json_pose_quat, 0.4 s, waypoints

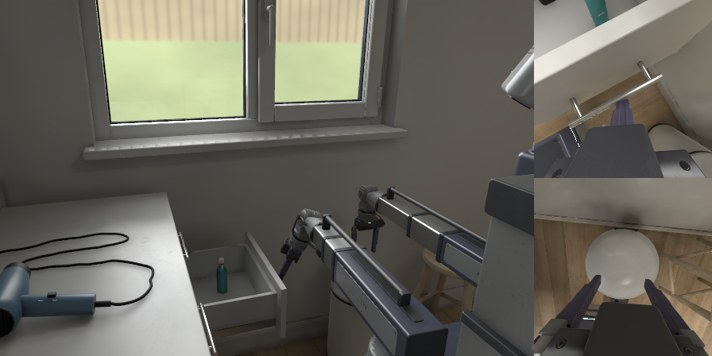R 732 -171 23, 0 0 -100, 0 -100 0, 80. L 618 220 41, 16 34 -93, 92 -40 1, 0. Camera -499 645 793, 90 -30 -32, -31 -95 1
{"right": {"position": [0.732, -0.171, 0.023], "rotation": [0.000, -1.000, 0.000, 0.001], "gripper": 0.080}, "left": {"position": [0.618, 0.220, 0.041], "rotation": [0.103, -0.821, -0.538, -0.163], "gripper": 0.000}}

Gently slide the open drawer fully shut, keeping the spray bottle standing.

{"right": {"position": [0.733, -0.171, 0.023]}, "left": {"position": [0.618, 0.285, 0.042], "rotation": [0.117, -0.777, -0.598, -0.156]}}
